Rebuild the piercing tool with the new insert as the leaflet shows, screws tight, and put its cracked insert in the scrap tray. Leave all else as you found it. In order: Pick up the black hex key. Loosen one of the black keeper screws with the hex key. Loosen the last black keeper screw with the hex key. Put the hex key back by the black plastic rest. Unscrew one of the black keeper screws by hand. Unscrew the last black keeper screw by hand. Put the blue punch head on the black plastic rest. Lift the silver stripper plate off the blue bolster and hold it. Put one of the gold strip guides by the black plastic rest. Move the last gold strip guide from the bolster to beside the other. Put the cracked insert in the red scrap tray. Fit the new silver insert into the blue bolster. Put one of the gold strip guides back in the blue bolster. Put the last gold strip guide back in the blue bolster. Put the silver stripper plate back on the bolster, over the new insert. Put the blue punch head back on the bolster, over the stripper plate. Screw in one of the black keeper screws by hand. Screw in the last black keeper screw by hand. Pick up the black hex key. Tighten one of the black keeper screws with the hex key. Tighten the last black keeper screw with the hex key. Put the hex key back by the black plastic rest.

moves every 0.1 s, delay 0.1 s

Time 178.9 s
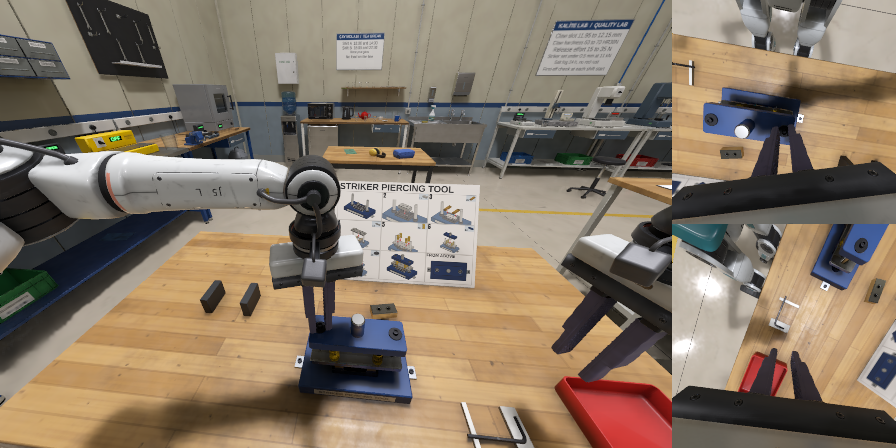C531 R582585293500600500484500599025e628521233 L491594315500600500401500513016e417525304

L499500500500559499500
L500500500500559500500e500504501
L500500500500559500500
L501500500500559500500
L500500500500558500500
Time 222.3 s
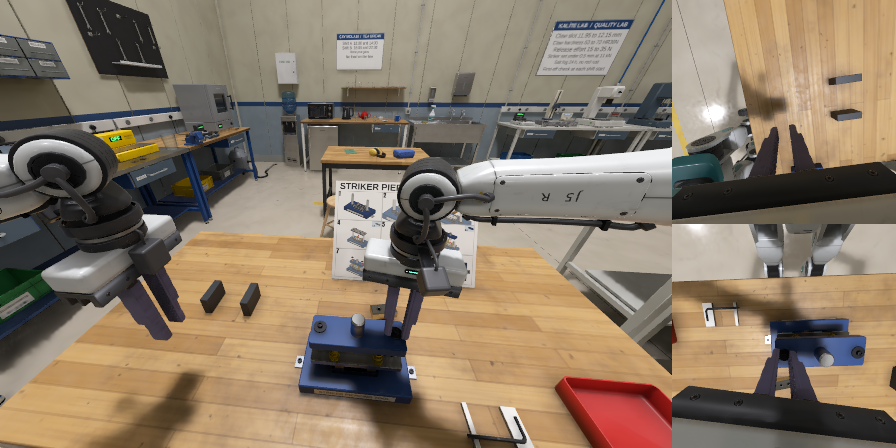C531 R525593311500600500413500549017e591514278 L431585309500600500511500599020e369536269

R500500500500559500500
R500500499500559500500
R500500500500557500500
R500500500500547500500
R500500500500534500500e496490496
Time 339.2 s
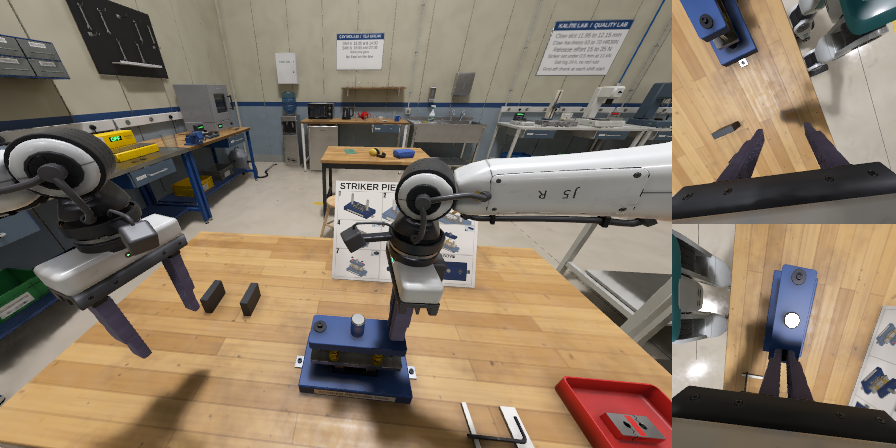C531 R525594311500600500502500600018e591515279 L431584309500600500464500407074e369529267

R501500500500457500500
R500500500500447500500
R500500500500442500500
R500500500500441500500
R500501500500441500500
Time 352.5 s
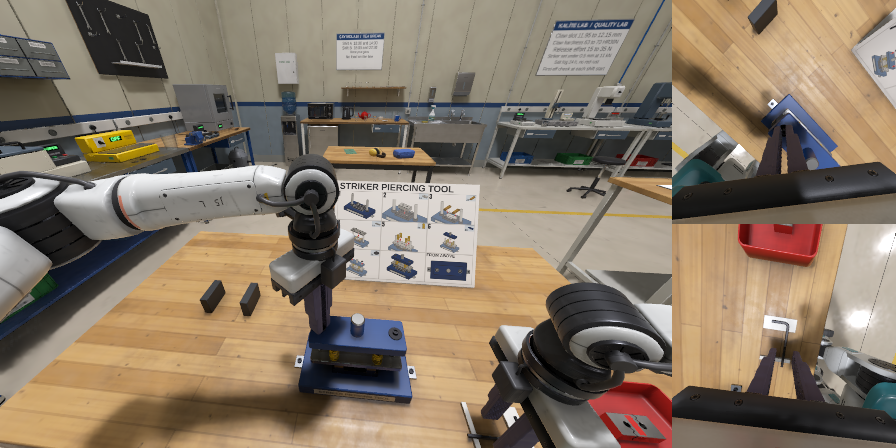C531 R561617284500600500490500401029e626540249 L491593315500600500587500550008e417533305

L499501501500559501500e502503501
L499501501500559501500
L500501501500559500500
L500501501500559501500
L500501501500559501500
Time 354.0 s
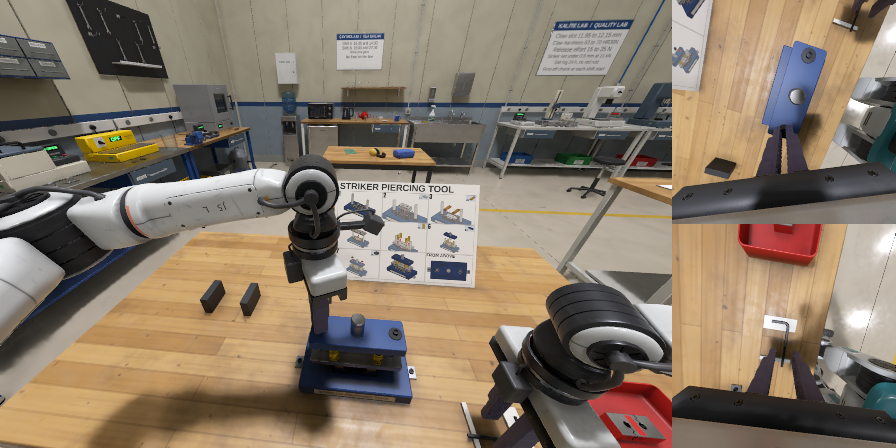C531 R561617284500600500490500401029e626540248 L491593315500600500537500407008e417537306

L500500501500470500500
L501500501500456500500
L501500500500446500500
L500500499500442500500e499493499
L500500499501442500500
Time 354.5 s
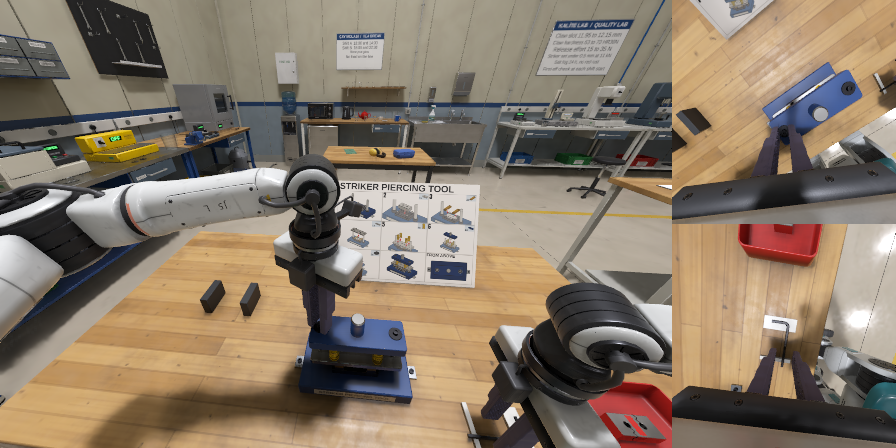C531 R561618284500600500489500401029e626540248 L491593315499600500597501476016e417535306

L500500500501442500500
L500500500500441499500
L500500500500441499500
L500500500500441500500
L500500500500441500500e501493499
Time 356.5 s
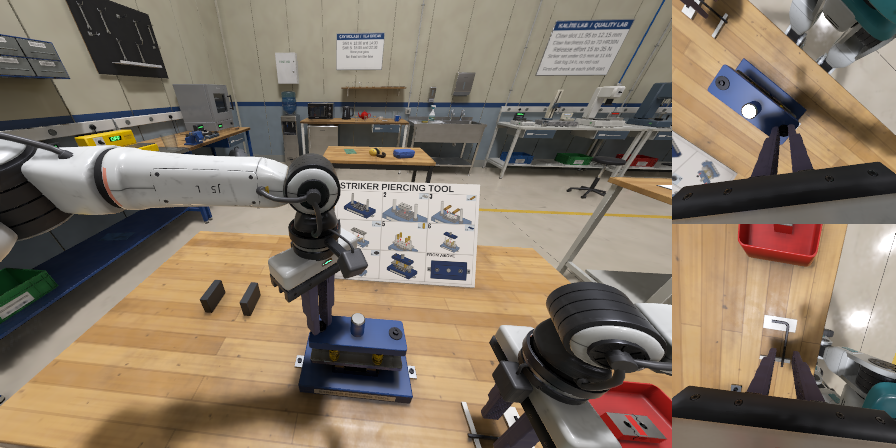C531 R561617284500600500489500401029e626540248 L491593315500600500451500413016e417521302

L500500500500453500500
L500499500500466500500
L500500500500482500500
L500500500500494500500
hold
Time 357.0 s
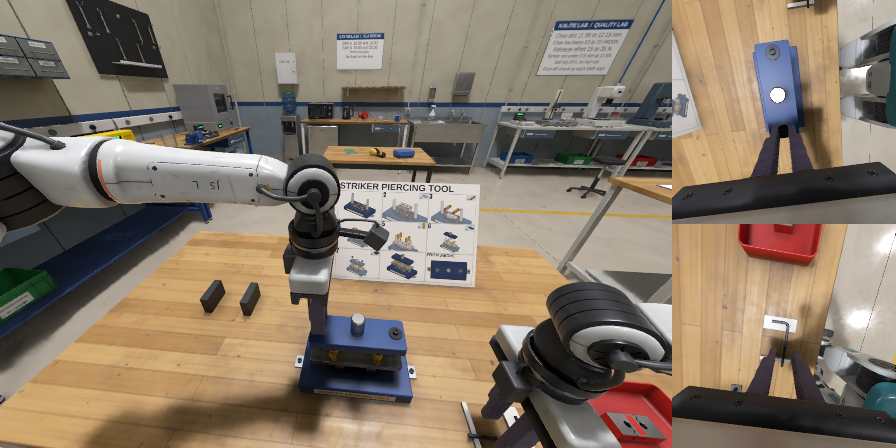C531 R561617284500600500489500401029e626540248 L491593315500600500491500400016e418518302

hold
L500500500500503500483
L500500500500508500500
L500500500500518500500e500500500
L500500500500529500500
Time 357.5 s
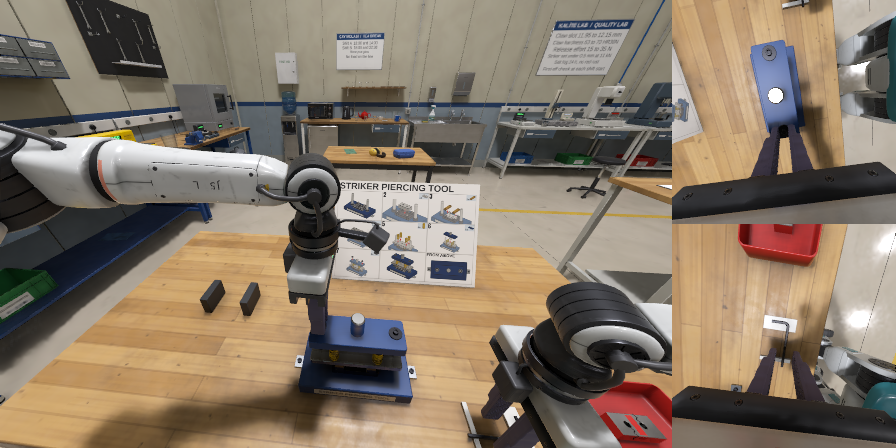C531 R561617284500600500489500401029e626540248 L491593315500600500472500404008e418519302

L500500500500543500500
L500500500500553500500
L500500500500558500500
L500500500500559500500
L500500500500559500500
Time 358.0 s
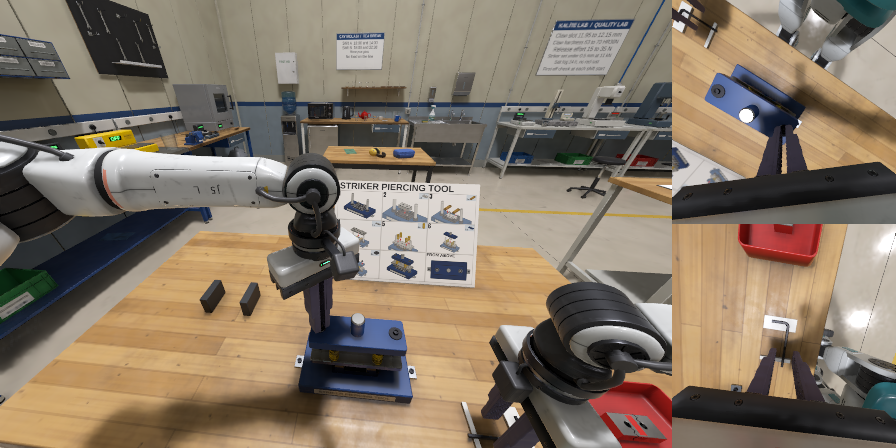C531 R561617284500600500490500401029e626540248 L491593315500600500407500463007e417523303

L500500500500559500500e500507502
L500500500500559501500
L500500500500559501500
L500500500499559500500
L499500500499559500500
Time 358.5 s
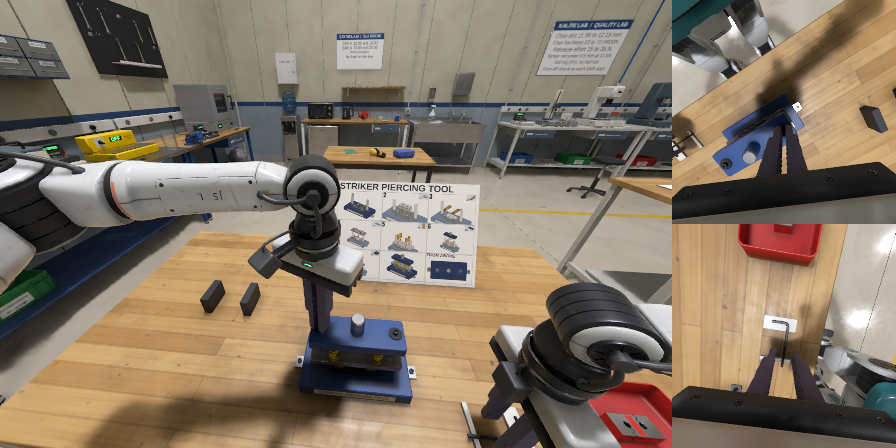C531 R561617284500600500489500401029e626540248 L491593315500600500434500575007e417528304

L499500500500559500500e500505501
L499500500500559500500
L499500500500559501500
L499500500500559501500
L499500500500559500500
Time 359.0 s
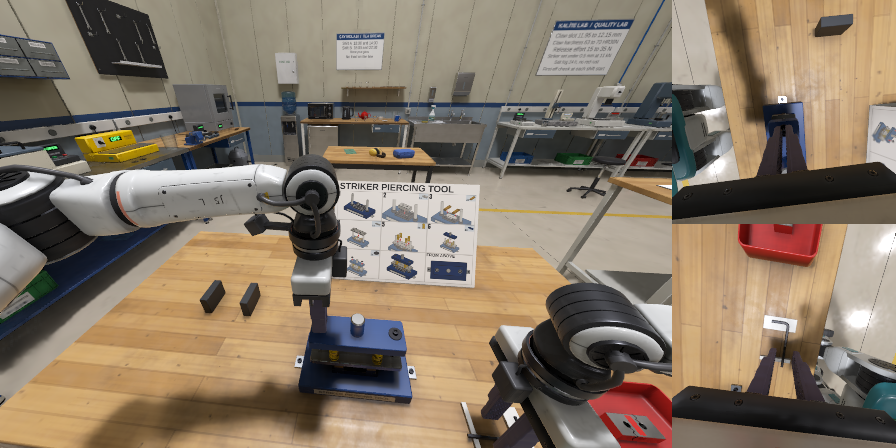C531 R561617284500600500489500401029e626540248 L491593315500600500527500596007e417532305

L499500500500558500500e499503500
L499500500500558501500
L499500501500559501500
L499501501500559501500
L499501501500559501500
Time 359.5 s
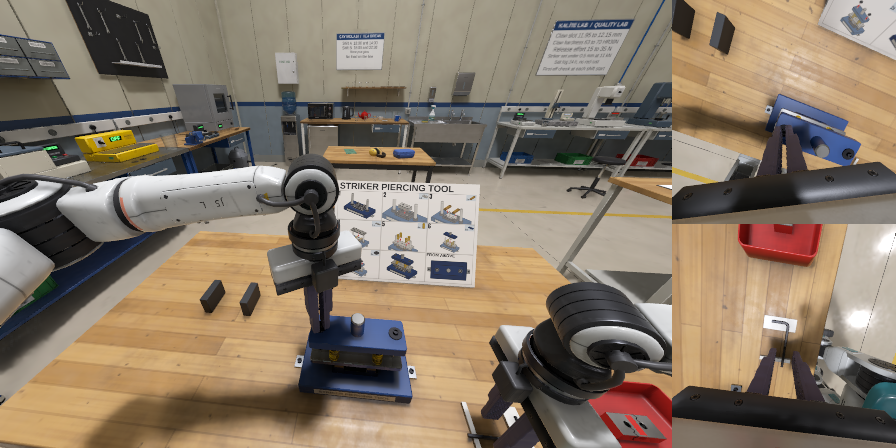C531 R561617284500600500490500401029e626540249 L491593315500600500598500519007e417534306

L499500501500559501500
L500500501500559500500
L500500501500559500500e500500500
L500500501500557501500
L500500501500547501500
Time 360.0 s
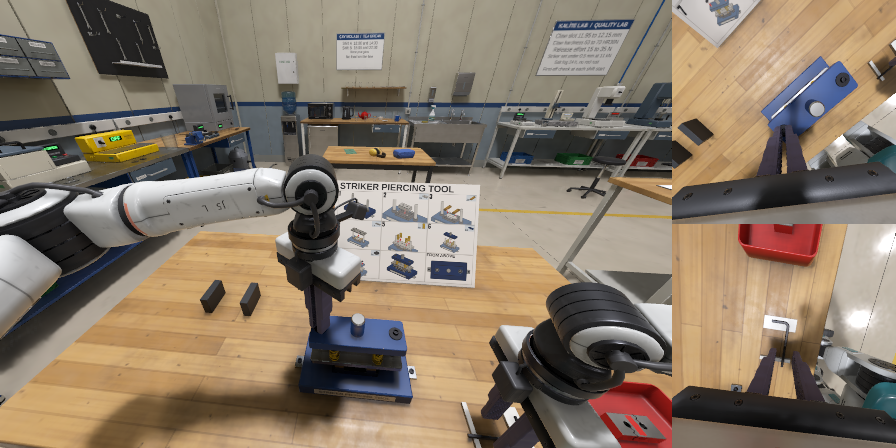C531 R561617284500600500489500401029e626540249 L491593315500600500561500421007e417536306

L500500501500534500500
L500500500500519500500
hold
hold
L500500500501497500510
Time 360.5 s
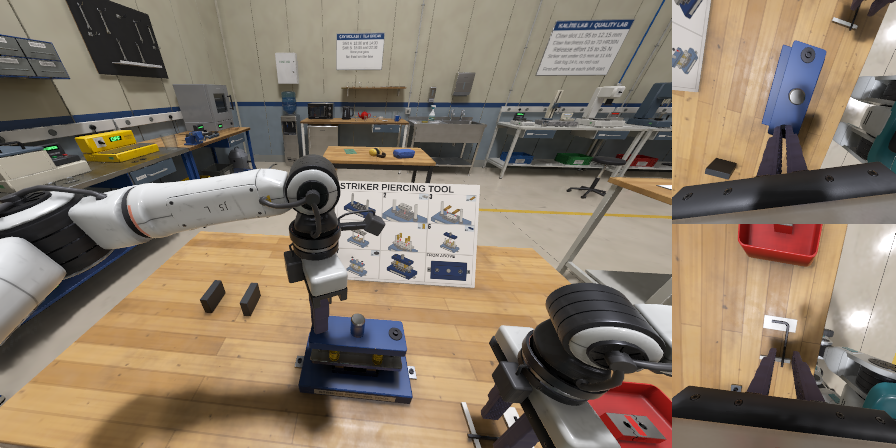C531 R561617284500600500489500401029e626540248 L491593315499600500533500405007e418537306

L500500500501493500500
L500500500500482500500
L500500500500470500500
L500500500500457500500
L500500500500447499500
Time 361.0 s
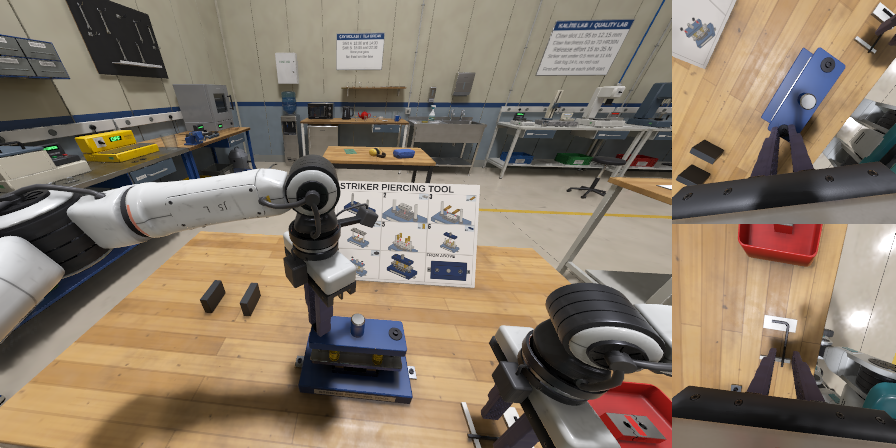C531 R561617284500600500489500401029e626540248 L491593315499600500570501429017e418536306

L500500500500442499500
L500500500500441500500e500493499
L500500500500441500500
L501500500500441500500
L500500500500441500500
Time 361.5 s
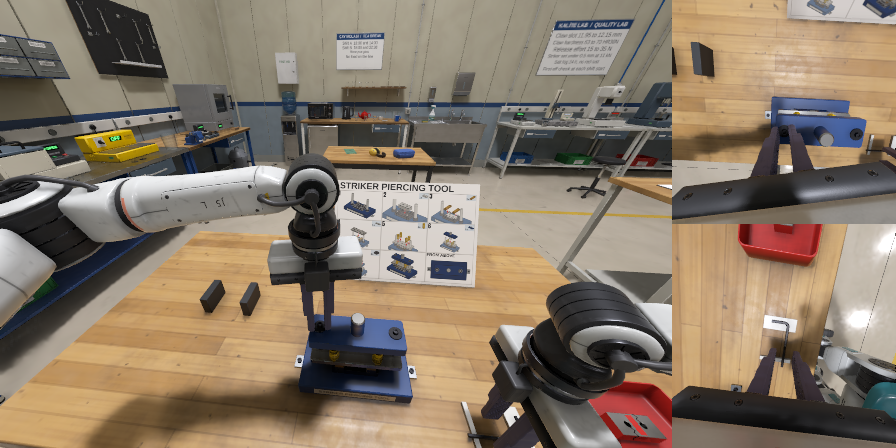C531 R561617284500600500490500401029e626540248 L491593315500600500595500531017e417533305

L500500500500441500500
L500500500501441500500
L500500500501441500500e500493499
L500500500500442499500
L500500500500442499500
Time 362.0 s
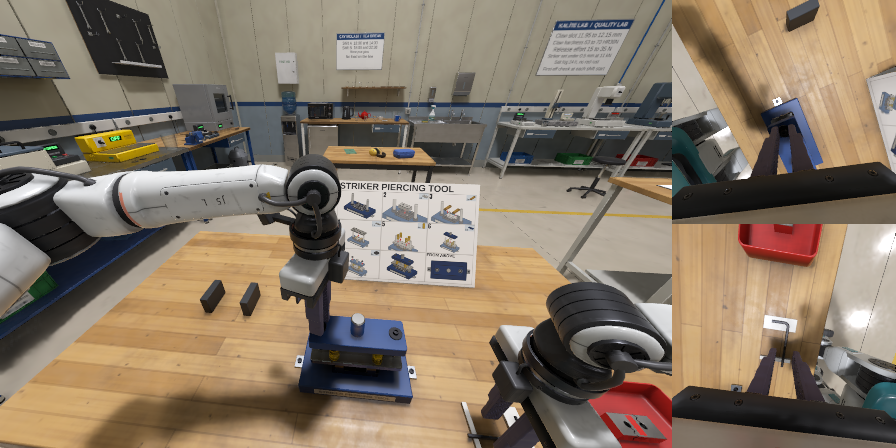C531 R561617284500600500489500401029e626540248 L491593315500600500515500599017e417531305

L500500500500441500500
L500500500501441500500e500490498
L500500500501441500500
L500500500500441500500
L500500500500441499500
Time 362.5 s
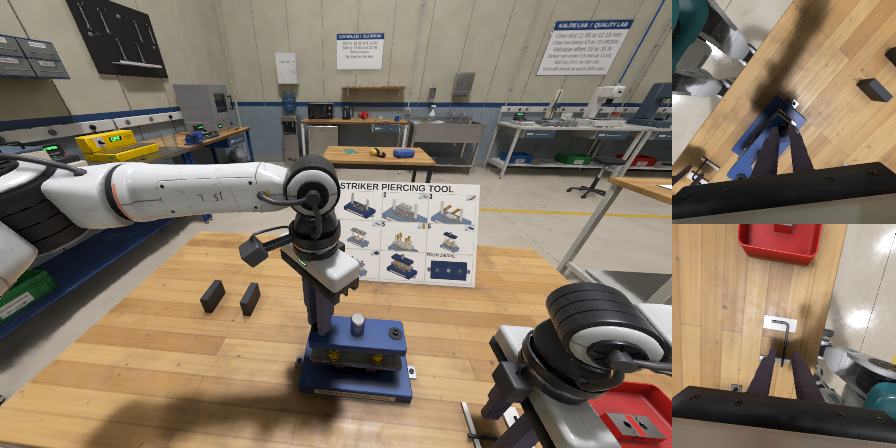C531 R561617284500600500489500401029e626540248 L491593315499600500418499557017e417527304

L500500500500441499500
L500500500500441500500
L500500500500441500500e503490498
L500500500501442500500
L500500499500442500500
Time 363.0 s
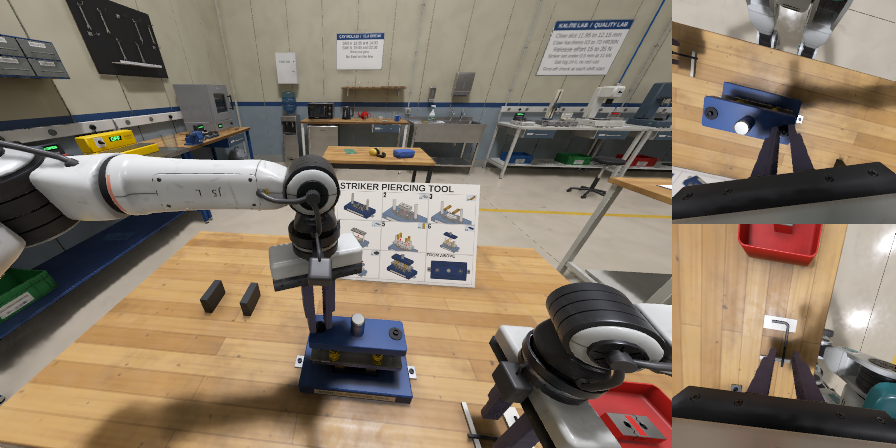C531 R561617284500600500490500401029e626540248 L491593315500600501418500443017e417523303

L500500500500441500500
L500500501500443500500
L500500500500453500500
L500499500500465500500e501491497
L500499500500481500500
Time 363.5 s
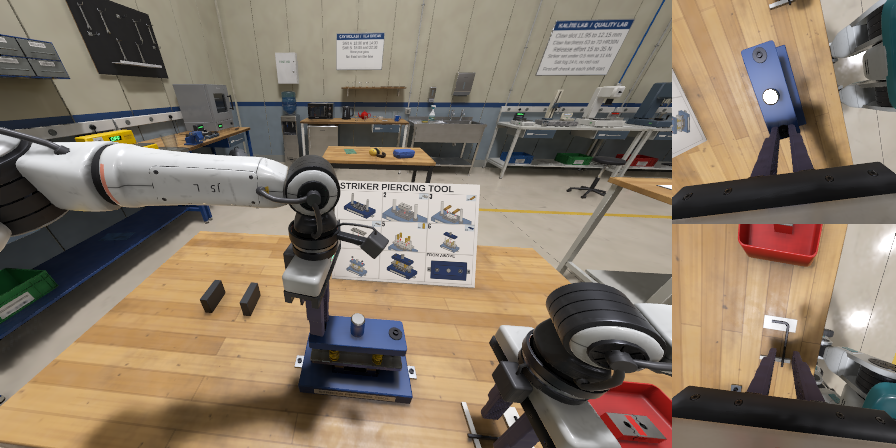C531 R561617284500600500489500401029e626540248 L491593315500600500489500401017e418519302

hold
hold
L500500500500503500482
L500500500500508500500
L500500500500518500500
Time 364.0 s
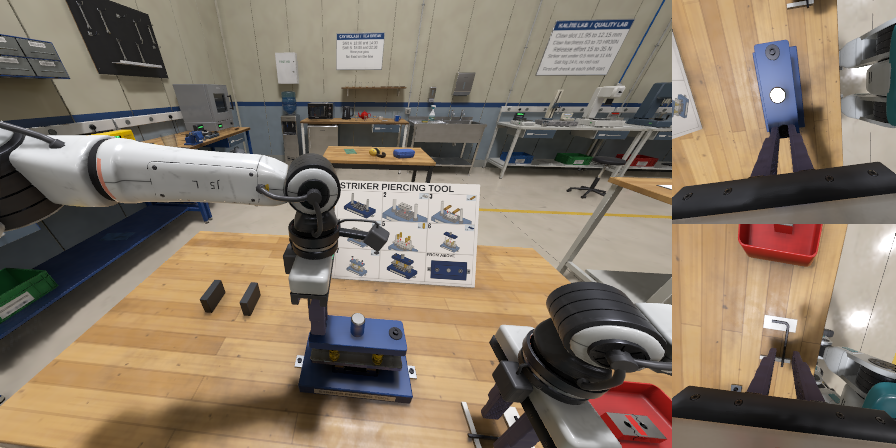C531 R561617284500600500490500401029e626540248 L491593315500600500482500402009e418518302

L500500500500529500500
L500500500500543500500
L500500500500554500500
L500500500500558500500
L500500500500559500500
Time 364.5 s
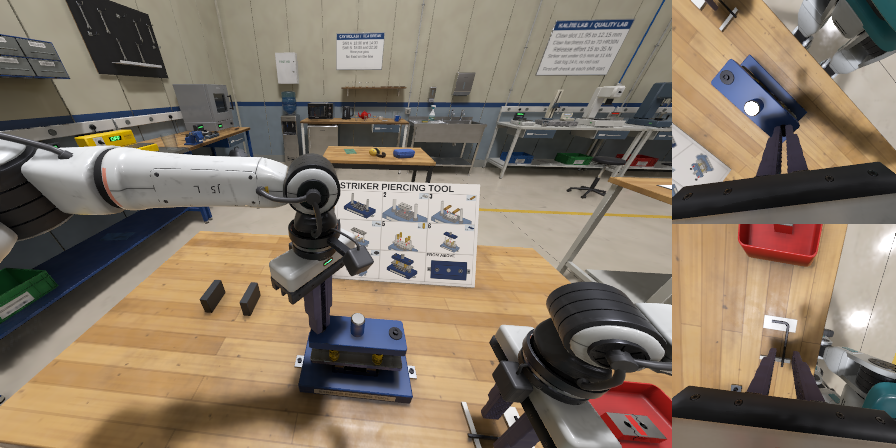C531 R561617284500600500489500401029e626540248 L491593315500600500412500453008e417523303

L500501500500559500500
L500501500500559500500e501506502
L500500500500559501500
L500500500500559501500
L500500500499559500500
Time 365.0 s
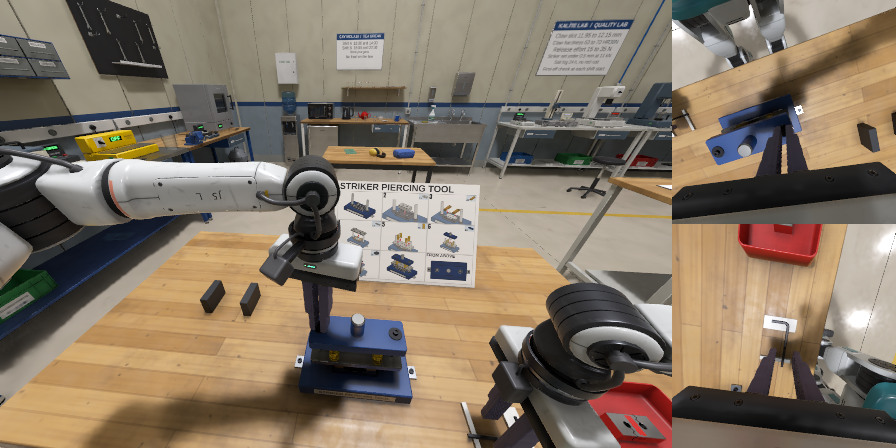C531 R561617284500600500489500401029e626540248 L491593315500600501413499549008e417527304

L500501500499559500500
L499501500500558500500
L499501500500559501500
L499501500500559501500e502503501
L500500500500559500500
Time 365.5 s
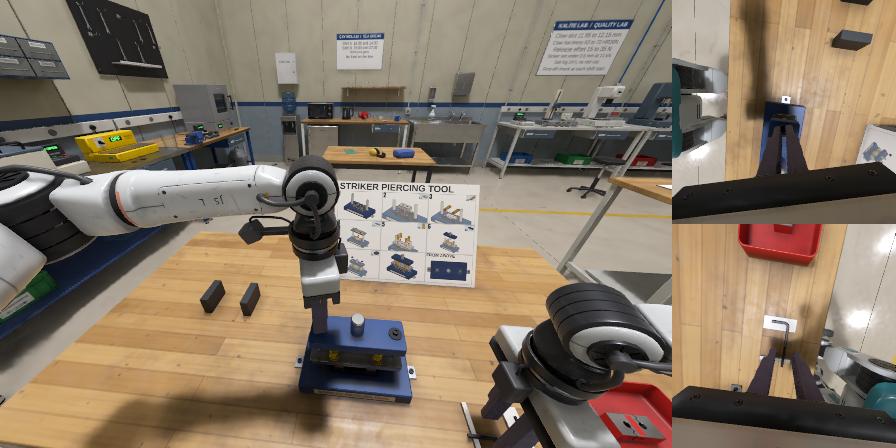C531 R561617284500600500489500401029e626540248 L491593315500600500505500600008e417531305

L500500500500559500500
L500500500500559500500
L500500500500559501500
L500500500500559501500
L500500500499559501500
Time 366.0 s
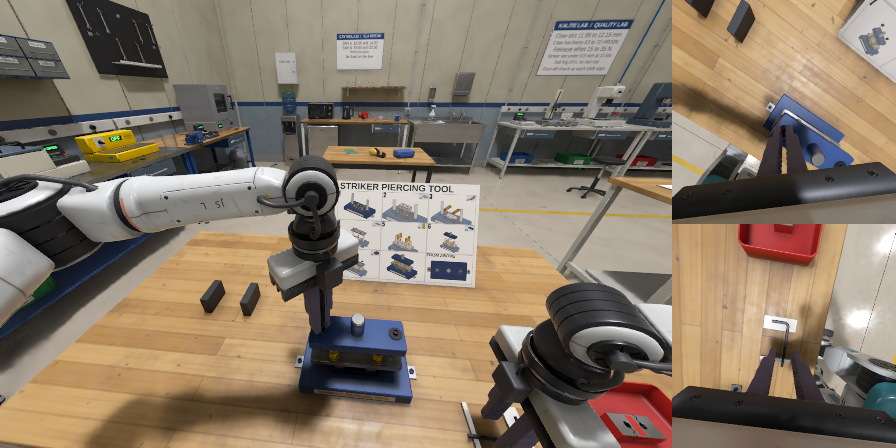C531 R561617284500600500490500401029e626540248 L491593315500600501596500529007e417534305

L500501500499559500500e500502500
L500500500500559500500
L500500500500559500500
L500500500500559501500
L499500500500557501500
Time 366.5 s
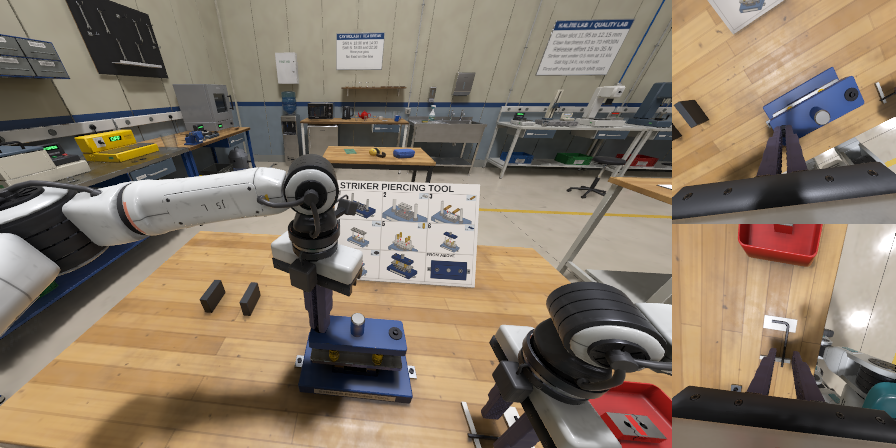C531 R561617284500600500490500401029e626540248 L491593315500600500569500427007e417536306

L499500500500547500500
L499500500500534500500
L499500500500518501500
L499500500500506501500
hold
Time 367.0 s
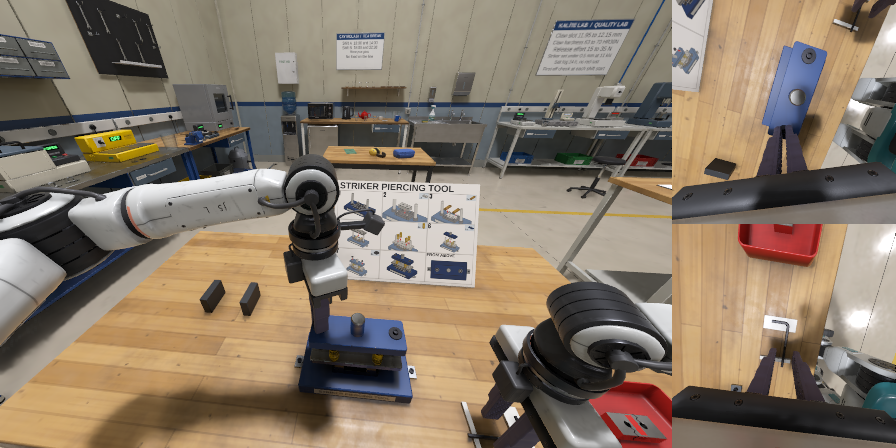C531 R561617284500600500489500401029e626540248 L491593315500600500532500405007e417537306

hold
R499510500 L499500500500497500510
R498519499 L499500500500492500500
R498520499 L499500500500482500500
R499515500500499500500 L500500500500470500500
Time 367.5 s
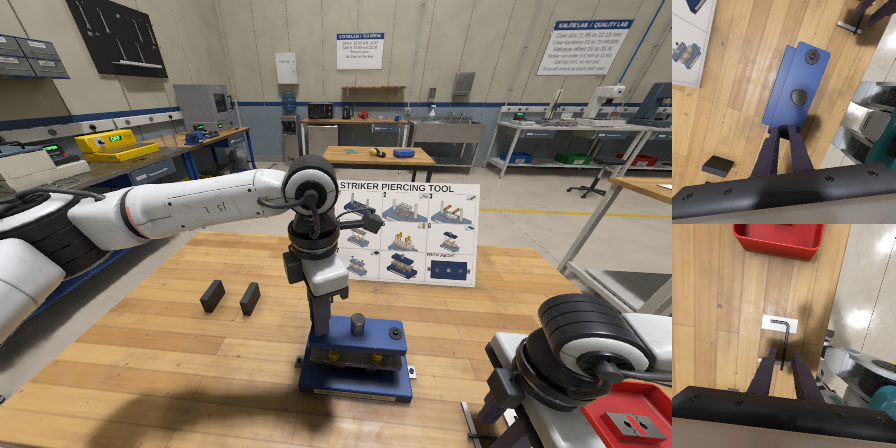C531 R560624284500600500490500401029e626542250 L491593315500600500550500414017e417537306

R500508500 L501500500500457500500e502495500
L501500500500447500500
L500500500500442500500
L499500500500441500500
R500500500 L500500500500441500500e499493499
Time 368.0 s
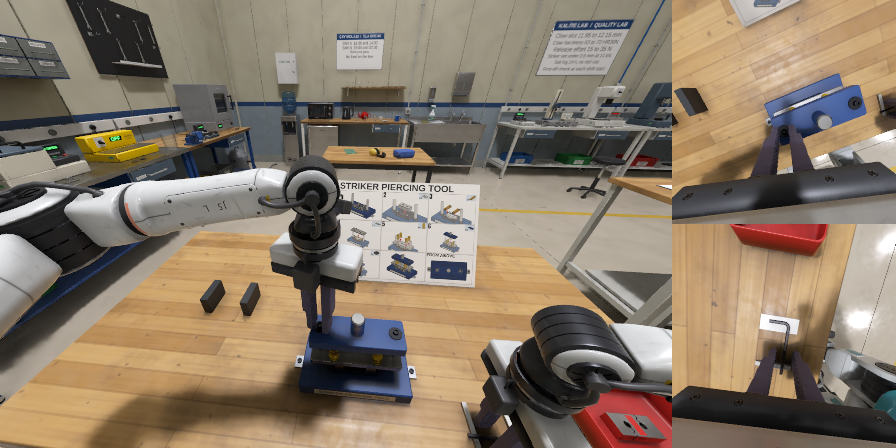C531 R560626284500600500490500400029e626543250 L491593315499600500599501487017e417535306

L500500500500441500500
L500500500501441500500
L500500500501441499500
L500500500500441499500
L500500500500441500500e500493499
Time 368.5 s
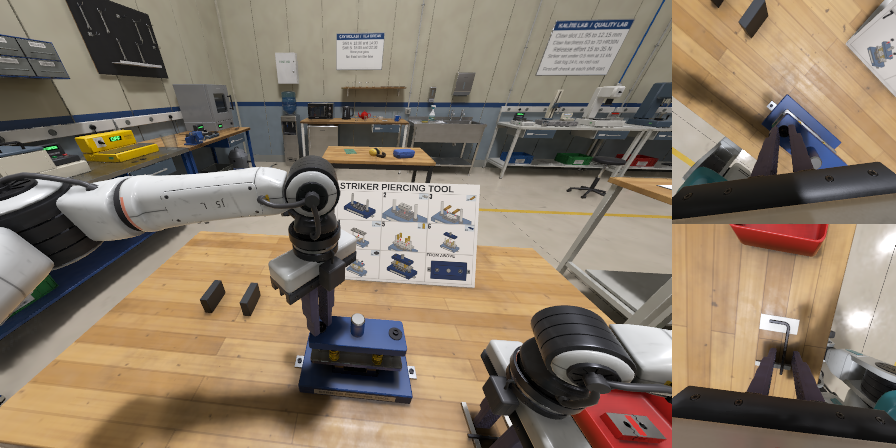C531 R560626284500600500490500400029e626543250 L491594315500600500556500583017e417533305

L501500500500442500500
L501500500500442499500
L500500500500441500500
L499500500500441500500
L500500500501441500500e499491498
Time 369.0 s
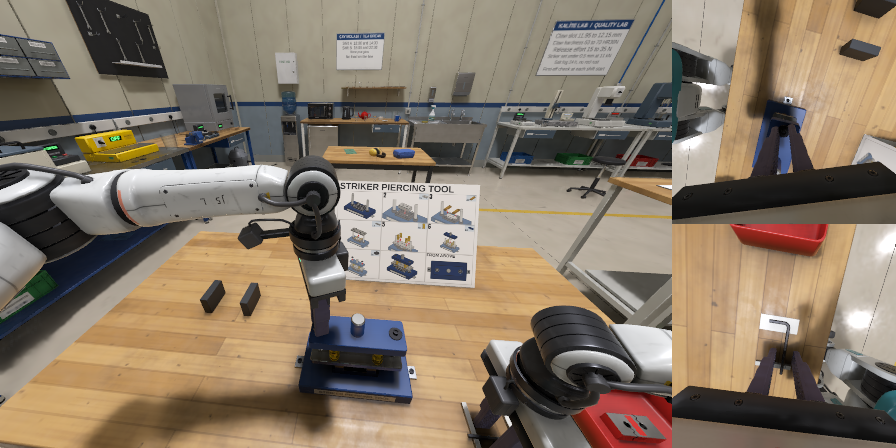C531 R560626284500600500490500400029e626543250 L491594315499600500451500587017e417530305

L500500500501441500500
L500499500500441500500
L500500500500441499500
L500500500501441500500
L500500499500441500500e501488497
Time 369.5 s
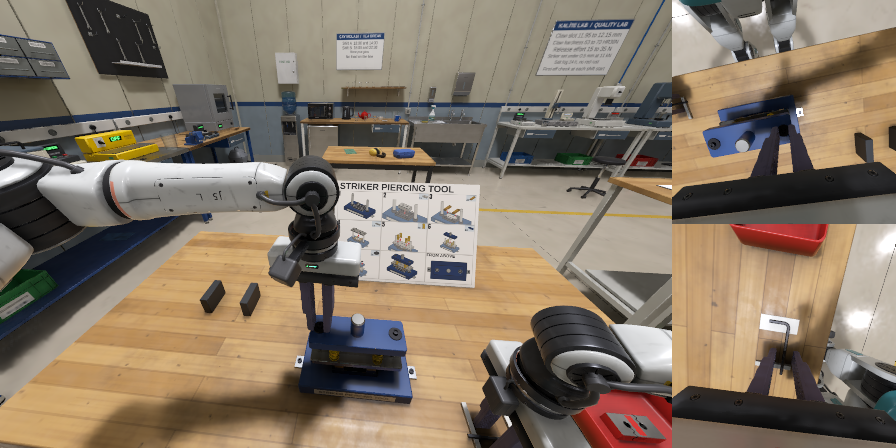C531 R560626284500600500490500400029e626543250 L491594315500600500400500494017e417526304

L501500500500441500500
L500500501500441500500
L500500500500442500500
L499500500500444500500
L500500499500453500500
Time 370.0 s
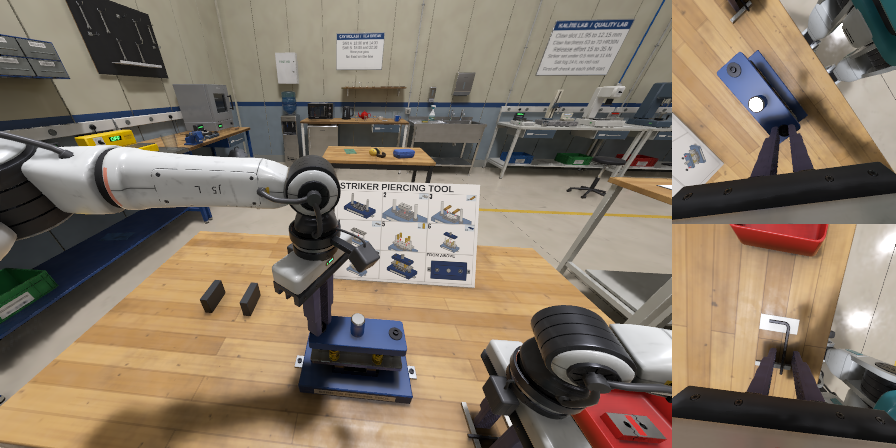C531 R560626284500600500490500400029e626543250 L491594315500600500468500405017e417520302

L500500500500465500500
L500500500500481500500
hold
hold
L500500500500503500482
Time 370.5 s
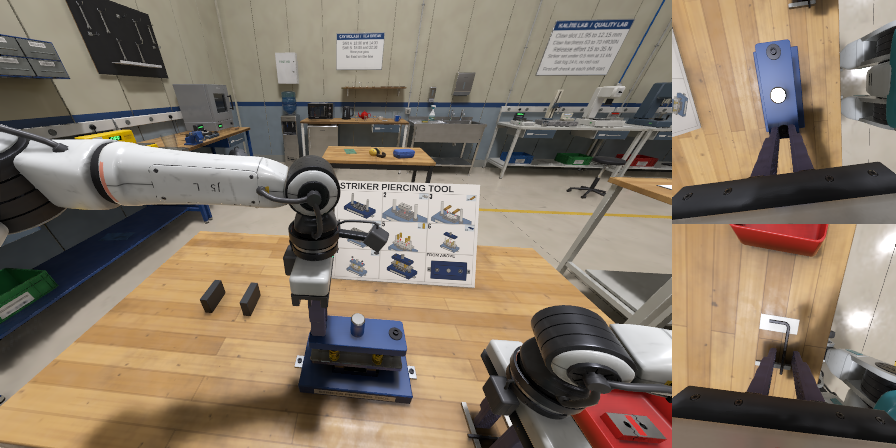C531 R560626284500600500490500400029e626543250 L491594315500600500491500400017e418519302

L500500500500508500500
L500500500500518500500
L500500500500529500500
L500500500500543500500
L500500500500554500500
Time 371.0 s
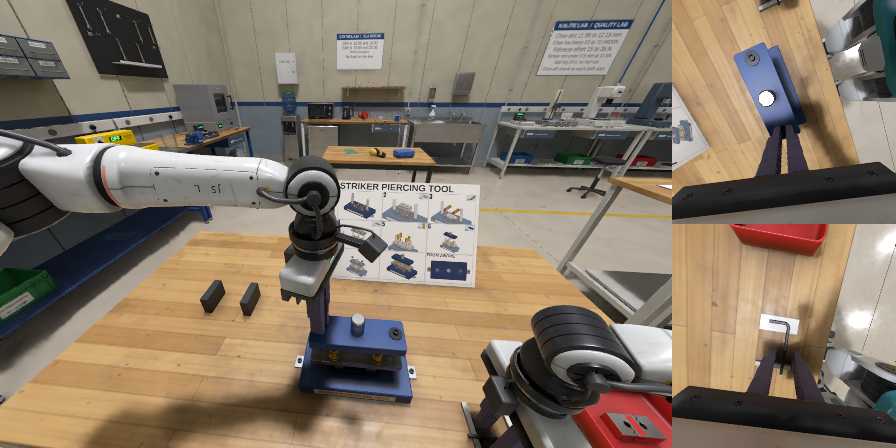C531 R560626284500600500490500400029e626543250 L491594315500600500449500414009e417521303

L500500500500558500500
L500500500500559500500e498505501
L500500500500559500500
L500500500500559500500
L500500500500559500500
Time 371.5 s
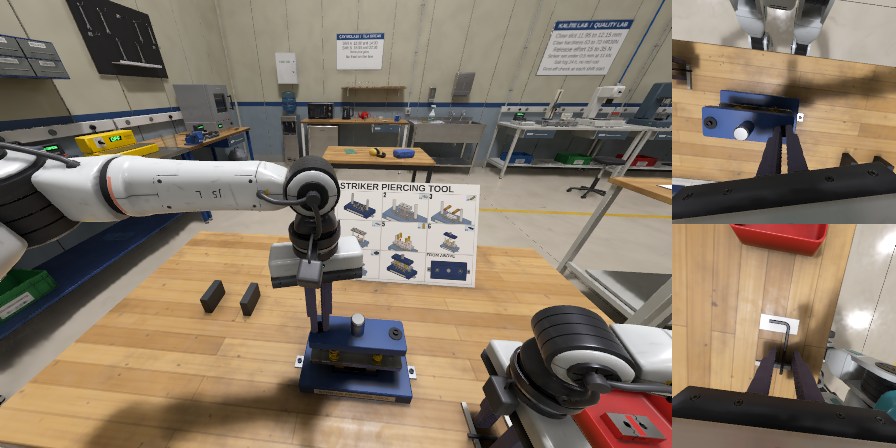C531 R560626284500600500490500400029e626543250 L491594315500600500402500518008e417526304

L500500500500559500500
L500500500500559500500
L500500500500559500500
L500500500500558501500
L500500500500558501500e501503501
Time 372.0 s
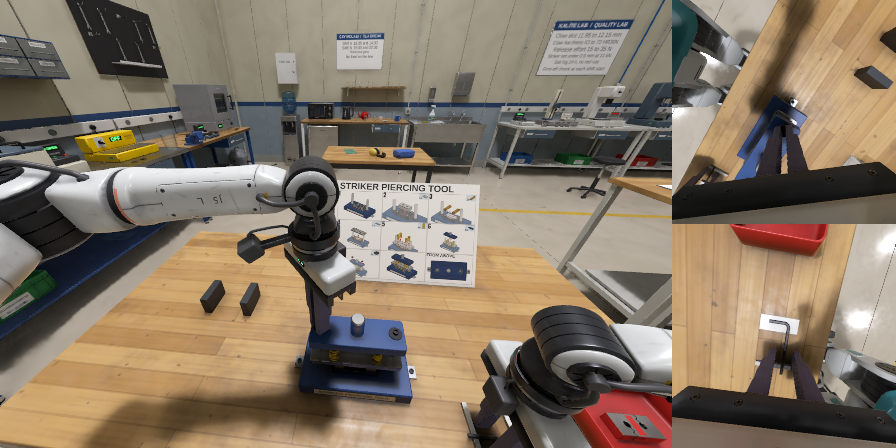C531 R560626284500600500490500400029e626543250 L491594315500600501462499592008e417530305

L500500500499559500500
L500500500499559500500
L500500500500559500500
L500500500500559500500
L500500500500559501500
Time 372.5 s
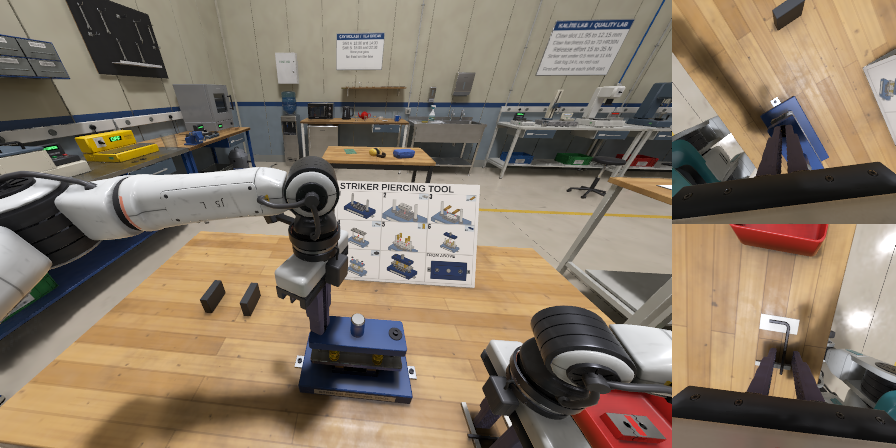C531 R560626284500600500490500400029e626543250 L491594315500600500566500575008e417533305

L500500500500559501500
L500500500499559500500e499502500
L500500500499559500500
L500500500500559500500
L500500500500559500500
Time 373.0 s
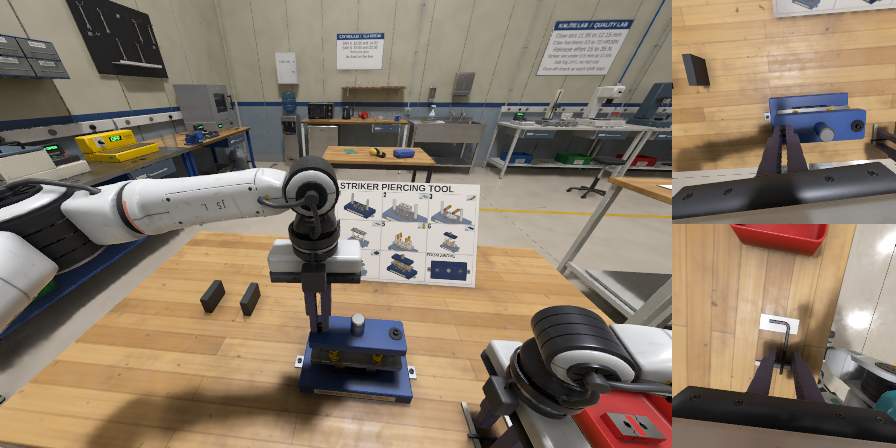C531 R560626284500600500490500400029e626543250 L491594315500600500593500464008e417535306

L500500500500559500500
L500500500500557501500
L500500500500547501500
L500500500500534500500
L500500500500519500500
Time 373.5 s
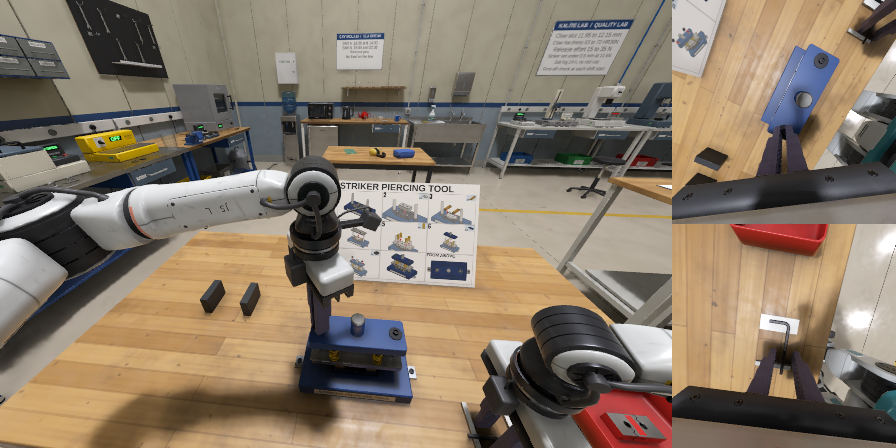C531 R560626284500600500490500400029e626543250 L491594315499600500538500407008e418538306

hold
hold
hold
R500500500500500500470 L500500500500500500520
hold
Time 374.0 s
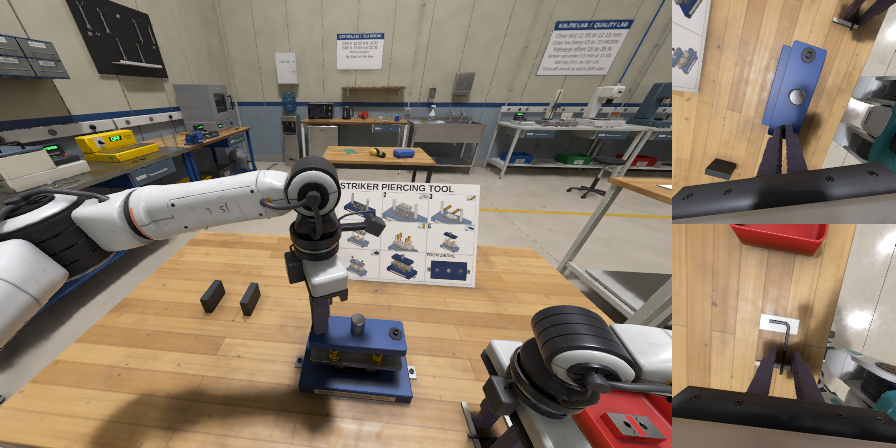C531 R560626284500600500490500400028e626543250 L491594315499600500532500405008e418538306

hold
hold
hold
hold
R500492500 L500492500500498499500
R500478500 L500478499500494499500
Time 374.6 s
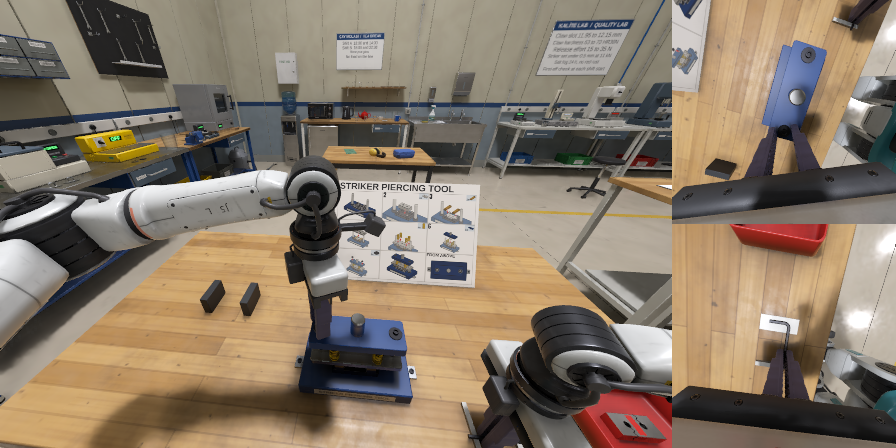C531 R560624284500600500490500400004e626543250 L491592315500600500534500406028e418537306

R497465501500505502500 L501472498500484497500e496483497
R494457502499514504500 L503478495499471495500
R490460503499523506500 L503484494498463494500
R485471505498531508500e501488496 L503487495496460494500
R483480505497536510500 L503487495495460494500
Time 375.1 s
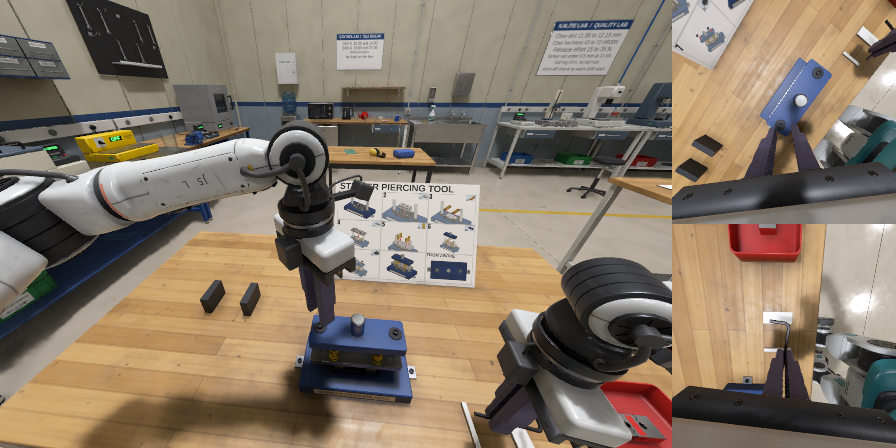C531 R557606285493600501465498406004e627536247 L492582313507600500572494431028e414532304

R482485505496538511500 L503487494495460494500
R483486505494537511500 L503487494494460494500
R483486506493537511500 L504487494492461494500e488492494
R482486506492536511500 L503487494491461494500
R482486505490536512500 L503487494491461494500
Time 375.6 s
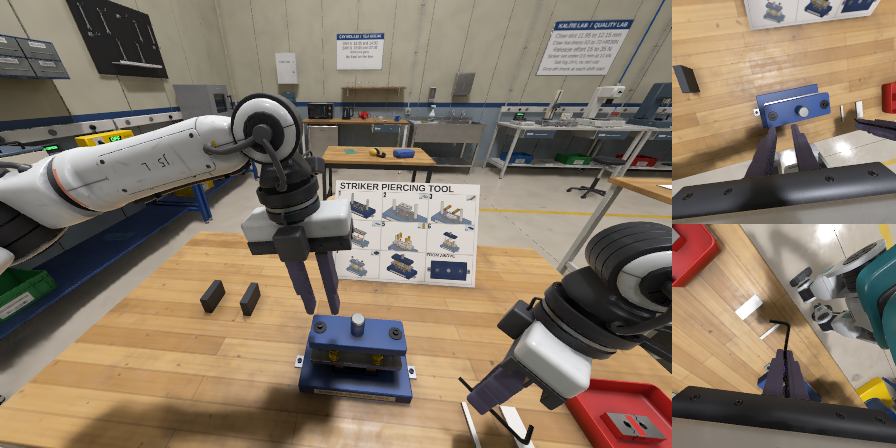C531 R546597288472596503413476458004e628535244 L494574310521598498598480507028e408528301

R483486505489536512500 L503487494490461494500
R483486505487535511500e502497496 L503487494489461495500
R483485505486534511500e501496497 L503487494487461495500
R483485505485534512500e501497496 L503487494487462494500
R483485506483533512500 L503487495486462494500
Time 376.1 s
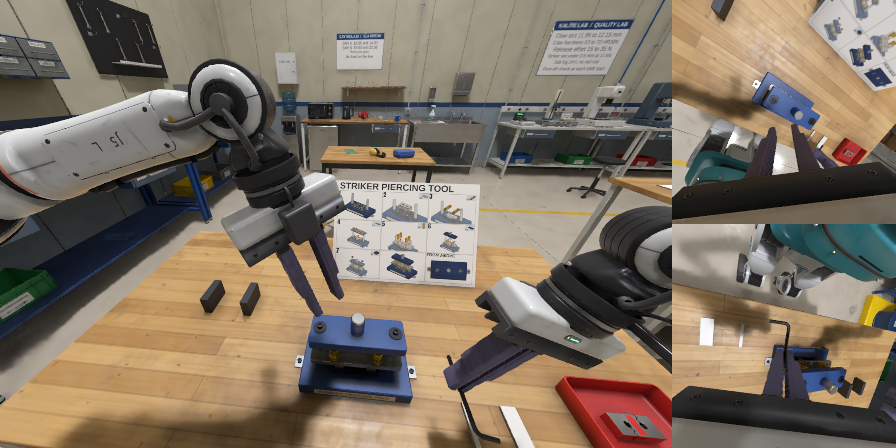C531 R538590291455589504413456520004e628534242 L495567307531595496569480569028e402525298

R483485506482532512500 L504487494485462495500
R483485505481531512500 L503487495484463495500
R483485505480531512500 L503487494483464495500e488491490
R483485505478530512500 L503486494482464495500e489491490
R483485505477529513500 L503486494482464495500
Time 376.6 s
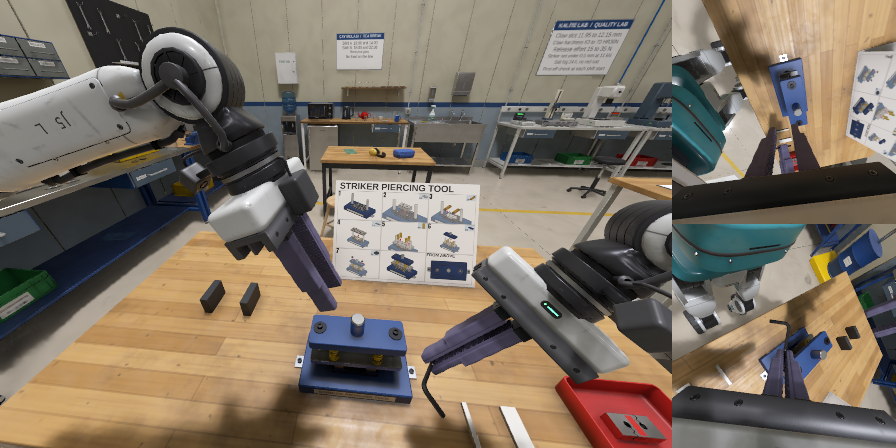C531 R529582294439579506454458578004e628534242 L497560303543590495506503600028e397521294

R484485505476528513500 L503487494481464495500
R484485504475527512500 L503487494479465495500
R486487504478522511500 L503486494478466495500
R490490503484515508500 L503486495478466495500
R494494502490509505500 L503487495478466496500e491492489
